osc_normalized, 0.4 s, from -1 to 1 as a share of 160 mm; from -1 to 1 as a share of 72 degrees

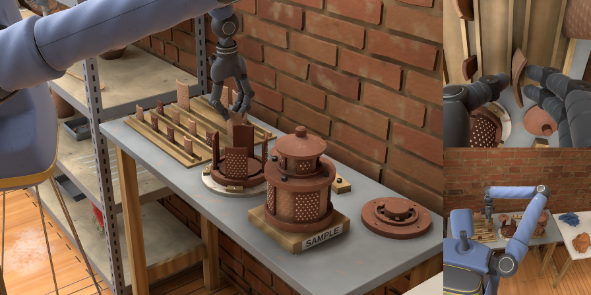R 672 51 106, 6 3 -100, 92 39 6, 20, tips 0 -22 177, 15 20 178, -15 21 178. Base. Camera 331 -1576 826, 16 88 -45, 98 -20 -3

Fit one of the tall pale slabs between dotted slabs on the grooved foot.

[-0.004, -0.003, -0.025, 0.000, 0.000, 0.000, 0.75, 0.000, 0.000, 0.000, 0.000, 0.000, 0.000, 0.000, 0.000, 0.000, 0.000, 0.000, 0.000]
